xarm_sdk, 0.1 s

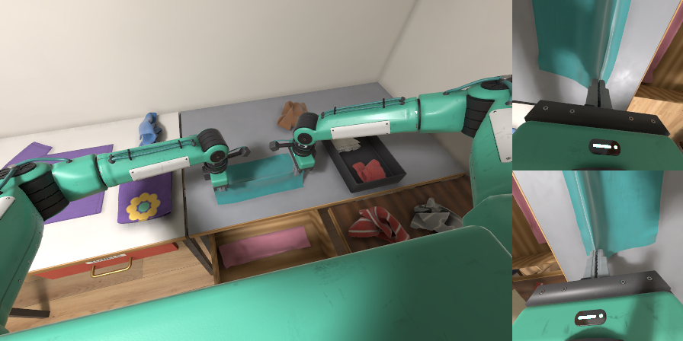R 546 -254 865, 1 0 -100, 100 2 1, 2. L 536 14 867, 1 0 -100, -100 -3 -1, 2. Base. Head -12 54. Camera 128 -17 1508, 57 -12 -81, -21 -98 0
right.set_servo_cartesian([546.1, -254.0, 865.5, 179.6, 0.1, 91.3])
right.set_gripper_position(18)
left.set_servo_cartesian([536.4, 14.0, 867.5, -179.6, 0.1, -88.2])
left.set_gripper_position(18)
base.move(0.0, 0.0, 0.0)
head.move(-12.1, 53.9)

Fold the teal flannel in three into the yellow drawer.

right.set_servo_cartesian([545.3, -253.4, 885.4, 179.6, 0.1, 91.3])
right.set_gripper_position(24)
left.set_servo_cartesian([536.4, 13.4, 887.6, -179.6, 0.0, -88.2])
left.set_gripper_position(24)
